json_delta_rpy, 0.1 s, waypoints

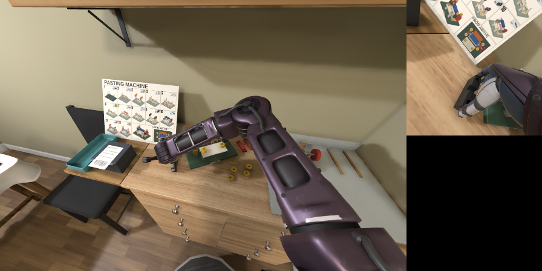R 516 53 29, 0 0 -100, 99 -12 0, 51, tips 12 -4 105, 12 81 105, 5 37 53, -8 36 47, -18 35 43. Base. Camera 133 -14 525, 72 -12 -68, -16 -99 0

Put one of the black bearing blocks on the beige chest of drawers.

{"arm": {"position": {"x": -0.7, "y": -0.9, "z": -2.1}, "rotation": {"roll": -0.1, "pitch": 0.2, "yaw": 0.0}, "grip": 0.69, "thumb": {"thumb_x": 0.1, "thumb_y": -4.2, "thumb_z": -0.6}, "index": {"index_x": 0.1, "index_y": 3.9, "index_z": -0.1}, "middle": {"middle_x": 0.0, "middle_y": -0.5, "middle_z": 0.6}, "ring": {"ring_x": 0.0, "ring_y": -1.1, "ring_z": 0.1}, "little": {"little_x": 0.5, "little_y": -0.5, "little_z": 0.3}}, "base": {"forward": 0.2, "left": 0.0, "turn_left": 0.0}}
